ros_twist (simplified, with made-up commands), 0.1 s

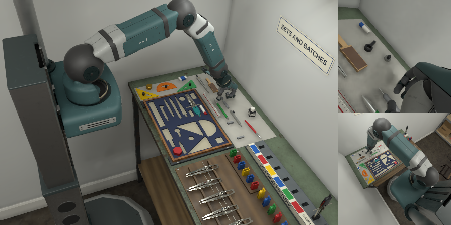R 667 128 848, -14 0 -99, 98 15 -14, 8, tips 18 30 106, 18 63 108, 7 44 74. Base. Camera -33 -840 1893, 29 66 -70, 93 -38 3

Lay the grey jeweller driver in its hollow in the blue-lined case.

twist: {linear: {x: 0.000, y: 0.000, z: 0.000}, angular: {x: 0.00, y: 0.00, z: 0.00}}
gripper: {position: 0.008}
thumb: {thumb_x: 0.000, thumb_y: 0.000, thumb_z: 0.000}
index: {index_x: 0.000, index_y: 0.000, index_z: 0.000}
middle: {middle_x: 0.000, middle_y: 0.000, middle_z: 0.000}
cmd_vel: {linear: {x: 0.000, y: 0.000}, angular: {z: 0.00}}
